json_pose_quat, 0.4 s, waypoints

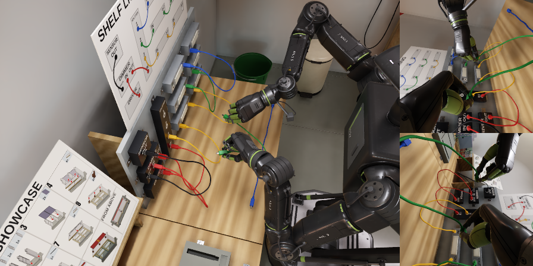R 502 -39 179, 74 -12 -66, 33 92 21, 0, tips 16 35 124, 16 57 126, 6 45 62, -10 43 56, -22 42 51. L 479 134 223, 73 0 -68, -26 93 -27, 0, tips 17 -36 124, 16 -57 125, 7 -45 62, -10 -43 55, -22 -42 50. Base. Camera 365 675 1066, 20 -56 -80, -96 -28 -5
{"right": {"position": [0.502, -0.039, 0.179], "rotation": [0.413, 0.198, 0.889, 0.027], "gripper": 0.000, "thumb": [0.016, 0.035, 0.124], "index": [0.016, 0.057, 0.126], "middle": [0.006, 0.045, 0.062], "ring": [-0.010, 0.043, 0.056], "little": [-0.022, 0.042, 0.051]}, "left": {"position": [0.479, 0.134, 0.223], "rotation": [0.391, -0.173, 0.901, -0.073], "gripper": 0.000, "thumb": [0.017, -0.036, 0.124], "index": [0.016, -0.057, 0.125], "middle": [0.007, -0.045, 0.062], "ring": [-0.010, -0.043, 0.055], "little": [-0.022, -0.042, 0.050]}, "base": [0.000, 0.000, 0.000]}

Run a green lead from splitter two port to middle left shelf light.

{"right": {"position": [0.560, -0.026, 0.190], "rotation": [0.397, 0.110, 0.906, 0.092], "thumb": [0.020, 0.065, 0.110], "index": [0.022, 0.025, 0.109], "ring": [-0.010, 0.042, 0.056], "little": [-0.022, 0.042, 0.050]}, "left": {"position": [0.512, 0.140, 0.230], "rotation": [0.375, -0.095, 0.915, -0.114], "thumb": [0.019, -0.063, 0.111], "index": [0.022, -0.028, 0.110], "little": [-0.022, -0.042, 0.051]}}
